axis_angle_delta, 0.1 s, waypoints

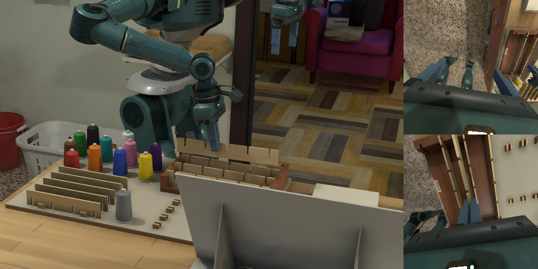R 387 -417 125, 20 3 -98, 21 -98 1, 3. L 410 -75 323, 0 0 -100, 0 -100 0, 110. Base. Camera 1154 -1819 772, -47 81 -36, 86 51 3

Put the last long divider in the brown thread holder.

right position: -1.6 7.3 -0.7; rotation: 0.02 1.00 0.09 1.6; gripper: 0.0
left position: 0.0 0.0 0.0
base: 0.0 0.0 0.0
